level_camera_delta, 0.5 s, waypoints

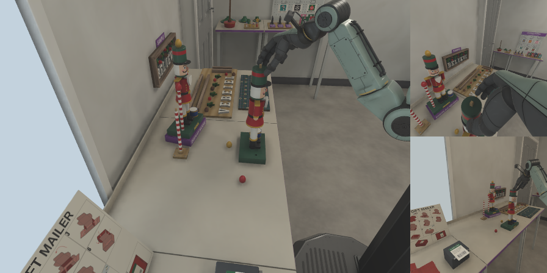R 201 356 866, -51 86 0, -1 -1 100, 62, tips 20 15 149, 31 96 150, 8 97 150, -13 48 79. Base. Camera 739, -2 61 80, 100 3 0

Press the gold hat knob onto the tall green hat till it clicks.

R474470504500502488501t500500500i500500500m500500500r500500500 B500500500
